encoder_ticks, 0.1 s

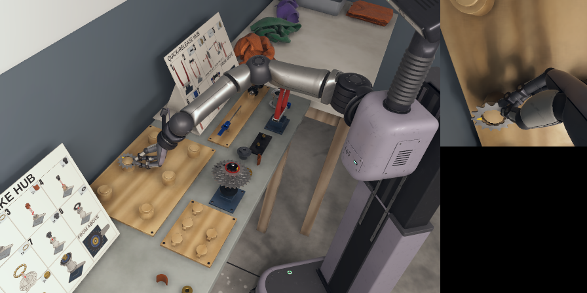R joints 88 46 68 73 -111 -44 -129, 665 -289 862, 92 -17 -36, -35 7 -93, 0, tips 11 36 103, 21 42 106, 5 48 103, -8 35 48. Torso joints 768. Base. Camera 790 721 1816, -27 -70 -66, -96 28 10
3051,2577,2827,2876,786,1549,584,0,11,36,103,21,42,106,5,48,103,-8,35,48,768,0,0,2048

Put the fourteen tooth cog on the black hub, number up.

3073,2598,2820,2920,734,1551,633,0,17,64,87,14,23,96,5,40,100,-8,36,47,768,0,0,2048
